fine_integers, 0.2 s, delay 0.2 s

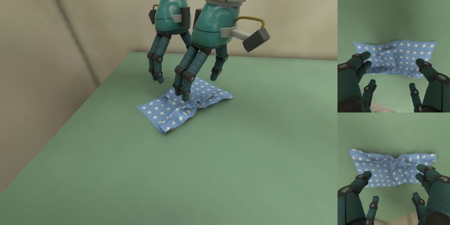R 451 -34 80, 6 6 -100, -72 69 0, 99, tips 0 -59 146, 12 58 147, -12 58 147. L 513 32 81, -6 -6 -100, 72 -69 0, 100, tips 0 59 146, 12 -58 147, -12 -58 146. Base. Head 7 46. Camera 188 10 242, 69 8 -72, 12 -99 0
45149,-3374,8024,-12075,28167,446,9943,0,-5897,14584,1152,5757,14657,-1151,5755,14660,51322,3206,8091,28559,12143,-1232,9967,0,5885,14567,1151,-5804,14654,-1151,-5779,14644,0,0,0,1212,7985

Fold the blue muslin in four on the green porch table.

45015,-3990,8030,-12972,27865,451,8709,0,-5297,14584,1152,5054,14653,-1151,5051,14656,51439,3782,8104,28197,13009,-1193,7053,0,4421,14572,1151,-4179,14654,-1151,-4148,14643,1,-10,-1,1210,7985
